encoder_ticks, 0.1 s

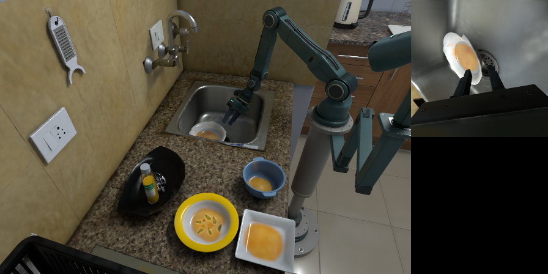R joints 31 58 120 -37 -9 14, 431 -67 756, 46 41 -79, -59 -52 -62, 37. Camera 254 928 1589, 21 -70 -68, -96 -26 -2
2403,2712,3418,1628,1941,2211,37

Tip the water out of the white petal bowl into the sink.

2403,2711,3419,1629,1941,2211,37
